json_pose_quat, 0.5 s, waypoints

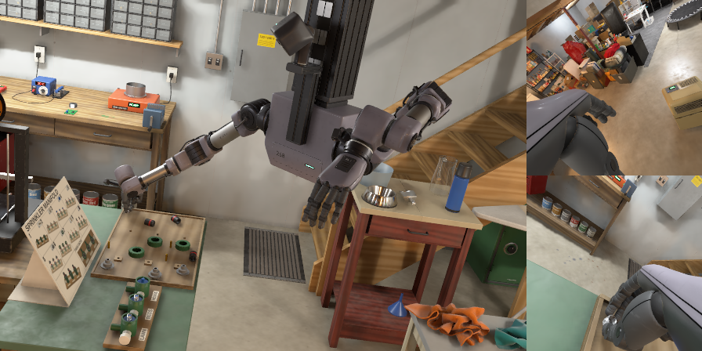R 126 -769 27, 0 0 -100, -86 -50 0, 9, tips 15 35 124, 22 60 125, 5 59 125, -11 40 64, -27 37 58. L 592 425 634, 0 0 -100, -100 0 0, 96, tips 15 12 123, 26 -105 124, 5 -106 125, -16 -106 122, -40 -102 103. Base. Camera 1642 995 1148, -76 -54 -36, -62 77 16
{"right": {"position": [0.126, -0.769, 0.027], "rotation": [0.001, -0.867, 0.498, 0.000], "gripper": 0.009, "thumb": [0.015, 0.035, 0.124], "index": [0.022, 0.060, 0.125], "middle": [0.005, 0.059, 0.125], "ring": [-0.011, 0.040, 0.064], "little": [-0.027, 0.037, 0.058]}, "left": {"position": [0.592, 0.425, 0.634], "rotation": [0.000, -0.707, 0.707, -0.001], "gripper": 0.096, "thumb": [0.015, 0.012, 0.123], "index": [0.026, -0.105, 0.124], "middle": [0.005, -0.106, 0.125], "ring": [-0.016, -0.106, 0.122], "little": [-0.040, -0.102, 0.103]}, "base": [0.000, 0.000, 0.000]}

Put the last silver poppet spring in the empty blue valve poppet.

{"right": {"position": [0.139, -0.752, 0.043], "rotation": [0.001, -0.891, 0.454, -0.001], "gripper": 0.000, "thumb": [0.015, 0.041, 0.122], "index": [0.022, 0.056, 0.124], "middle": [0.005, 0.056, 0.124], "ring": [-0.011, 0.040, 0.059], "little": [-0.027, 0.037, 0.055]}}
